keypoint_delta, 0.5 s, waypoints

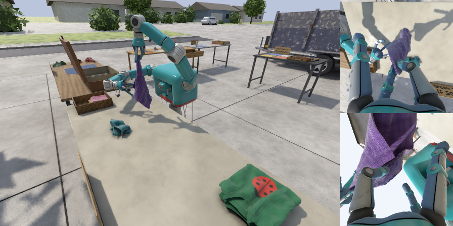R -285 420 1187, 98 -1 -19, 19 0 98, 44, tips 0 -29 123, 92 0 112, 0 29 123, -96 0 108. L -208 197 1124, -10 99 14, 99 11 -11, 0, tips 0 8 125, 83 0 119, 0 -4 127, -76 0 122. Base. Camera 640, 0 49 87, 100 1 0

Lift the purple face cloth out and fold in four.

R519500496t500500500i504500496m500500500r500500500 L500500500t500478486i502500498m500531479r500500500 B500500500
